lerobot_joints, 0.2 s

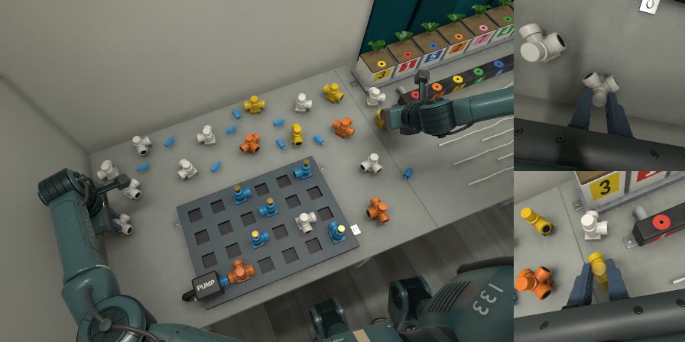R joints 102 25 -126 99 -129 54 99, 575 -118 62, 62 -2 -78, -5 -100 -1, 20. L joints 87 67 -101 48 -82 79 -102, 464 620 59, 0 0 -100, -99 -13 0, 20. Torso joints 379. Base. Camera 147 300 798, 44 -5 -90, -24 -97 -6
{"right_j1.pos": 102.2, "right_j2.pos": 24.5, "right_j3.pos": -126.5, "right_j4.pos": 99.0, "right_j5.pos": -129.0, "right_j6.pos": 53.7, "right_j7.pos": 98.7, "right_grip.pos": 18, "left_j1.pos": 86.7, "left_j2.pos": 66.7, "left_j3.pos": -100.6, "left_j4.pos": 48.3, "left_j5.pos": -81.6, "left_j6.pos": 78.8, "left_j7.pos": -101.7, "left_grip.pos": 18, "t1.pos": 378.5, "forward.pos": 0.0, "left.pos": 0.0, "turn_left.pos": 0.0}

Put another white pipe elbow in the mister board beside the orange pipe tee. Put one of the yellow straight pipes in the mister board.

{"right_j1.pos": 102.9, "right_j2.pos": 25.0, "right_j3.pos": -125.9, "right_j4.pos": 99.6, "right_j5.pos": -128.3, "right_j6.pos": 54.1, "right_j7.pos": 97.8, "right_grip.pos": 15, "left_j1.pos": 87.2, "left_j2.pos": 66.8, "left_j3.pos": -100.6, "left_j4.pos": 48.5, "left_j5.pos": -81.8, "left_j6.pos": 79.2, "left_j7.pos": -101.5, "left_grip.pos": 16, "t1.pos": 378.3, "forward.pos": -0.2, "left.pos": 0.2, "turn_left.pos": 0.0}
